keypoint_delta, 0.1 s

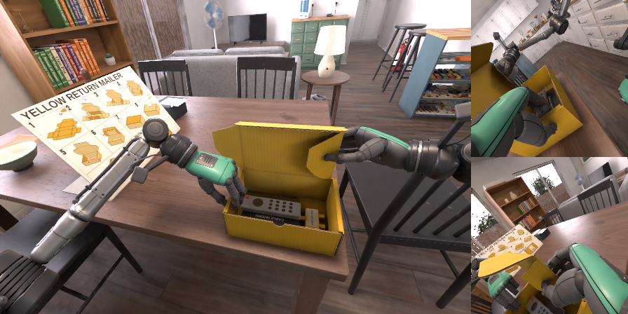R 170 276 360, -96 28 -5, -7 -8 99, 16, tips 16 36 121, 21 66 124, 4 70 124, -13 71 122, -28 73 110. L -44 375 324, 24 97 -6, -92 25 29, 3, tips 14 -39 123, 20 -57 125, 5 -57 125, -10 -43 56, -22 -41 51. Base. Head 18 22. Camera 1188, -5 60 80, 100 8 0

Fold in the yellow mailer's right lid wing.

R495501501498500519502502491t500508498i499490498m500494499r500495500l500495500 L503513501502499497494501500t506466481i499520491m499519490r500500500l500500500 B500500500
